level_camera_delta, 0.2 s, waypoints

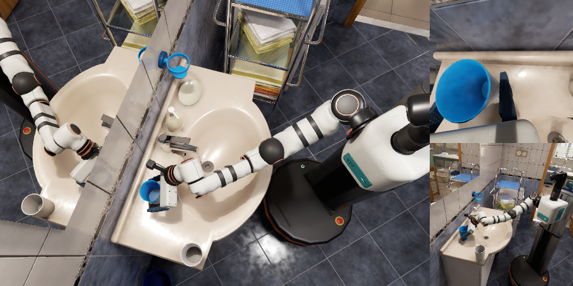R -223 1066 244, -72 70 -3, -4 0 100, 93. Camera 1984, 0 94 35, 100 0 0

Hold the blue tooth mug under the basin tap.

R497502492500500501493
